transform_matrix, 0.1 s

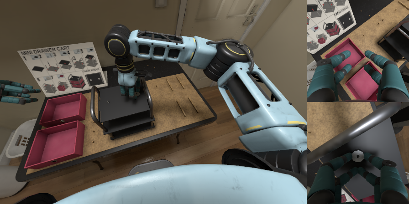R 438 22 229, 0 0 -100, -92 39 0, 21, tips 18 -18 130, 19 19 131, -19 5 127, -19 -6 127. L 469 409 278, 47 -33 -82, -58 -82 0, 30, tips 19 22 131, 19 -24 131, -19 -23 131, -19 22 131. Base. Camera 124 -12 586, 56 -11 -82, -19 -98 0
right matrix: -0.388 -0.922 0.000 0.438 -0.922 0.388 0.000 0.022 0.000 0.000 -1.000 0.229; gripper: 0.021; thumb: 0.018 -0.018 0.130; index: 0.019 0.019 0.131; middle: -0.019 0.005 0.127; ring: -0.019 -0.006 0.127
left matrix: 0.669 -0.576 0.470 0.469 -0.472 -0.818 -0.330 0.409 0.574 -0.001 -0.819 0.278; gripper: 0.030; thumb: 0.019 0.022 0.131; index: 0.019 -0.024 0.131; middle: -0.019 -0.023 0.131; ring: -0.019 0.022 0.131
base: 0.000 0.000 0.000

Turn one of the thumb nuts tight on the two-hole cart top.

right matrix: 0.091 -0.996 -0.001 0.429 -0.996 -0.091 -0.001 0.024 0.001 0.001 -1.000 0.229; gripper: 0.026; thumb: 0.018 -0.022 0.130; index: 0.019 0.023 0.131; middle: -0.019 0.009 0.127; ring: -0.019 -0.009 0.127
left matrix: 0.669 -0.575 0.470 0.469 -0.472 -0.818 -0.330 0.409 0.574 -0.001 -0.819 0.278; thumb: 0.019 0.023 0.131; index: 0.019 -0.023 0.132; middle: -0.019 -0.024 0.131; ring: -0.019 0.023 0.131
